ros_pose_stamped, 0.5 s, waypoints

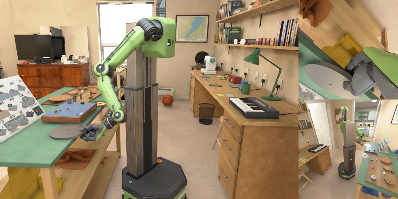R -42 -573 8, -68 -72 10, -8 -7 -99, 7, tips 14 38 122, 25 60 126, 7 60 126, -10 43 55. Base. Camera 877 -1139 475, -61 75 -27, 78 63 0
pose: {position: {x: -0.0424, y: -0.5734, z: 0.0082}, orientation: {x: -0.245, y: -0.623, z: 0.689, w: 0.278}}
gripper: {position: 0.0071}
thumb: {thumb_x: 0.0143, thumb_y: 0.0378, thumb_z: 0.1224}
index: {index_x: 0.0246, index_y: 0.0598, index_z: 0.1257}
middle: {middle_x: 0.0066, middle_y: 0.0600, middle_z: 0.1261}
ring: {ring_x: -0.0101, ring_y: 0.0433, ring_z: 0.0553}
base: {forward: 0.0000, left: 0.0000, turn_left: 0.000}

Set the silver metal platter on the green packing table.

pose: {position: {x: -0.0443, y: -0.5669, z: 0.0068}, orientation: {x: -0.230, y: -0.646, z: 0.683, w: 0.251}}
gripper: {position: 0.0000}
thumb: {thumb_x: 0.0164, thumb_y: 0.0551, thumb_z: 0.1147}
index: {index_x: 0.0220, index_y: 0.0473, index_z: 0.1214}
middle: {middle_x: 0.0056, middle_y: 0.0469, middle_z: 0.1190}
ring: {ring_x: -0.0101, ring_y: 0.0433, ring_z: 0.0552}
